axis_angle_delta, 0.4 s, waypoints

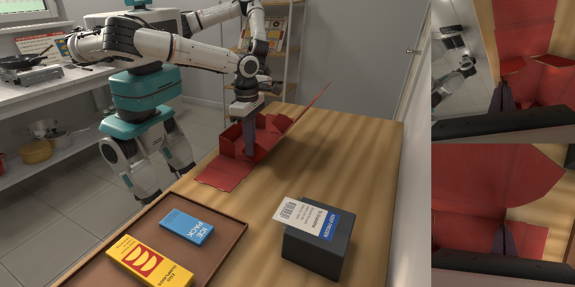R 562 -111 50, 7 0 -100, 0 -100 0, 2. L 450 69 57, -1 -42 -91, 100 0 -1, 2. Base. Camera 867 -748 480, -49 72 -50, 84 54 -5

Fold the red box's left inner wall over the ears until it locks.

right position: -1.7 -0.3 -1.1; rotation: -0.02 -1.00 0.00 22.1; gripper: 0.0
left position: -0.1 0.1 -0.1; rotation: 0.40 0.49 0.77 0.5; gripper: 0.0
base: 0.0 0.0 0.0
